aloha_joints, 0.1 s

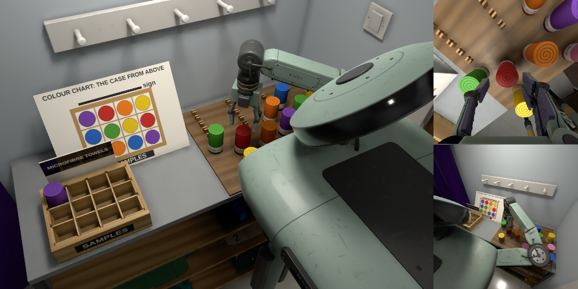R joints 77 107 -62 123 -60 103 97, 565 -62 935, 0 0 -100, -69 -73 0, 64. Torso joints 544. Base. Camera -128 406 1709, 60 -32 -73, -45 -89 2
[1.339, 1.860, -1.076, 2.141, -1.048, 1.798, 1.693, 0.53, 0.544, 0.000, 0.000, 0.000]

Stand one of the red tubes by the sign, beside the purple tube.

[1.344, 1.862, -1.077, 2.137, -1.051, 1.803, 1.689, 0.53, 0.544, 0.000, 0.000, 0.000]
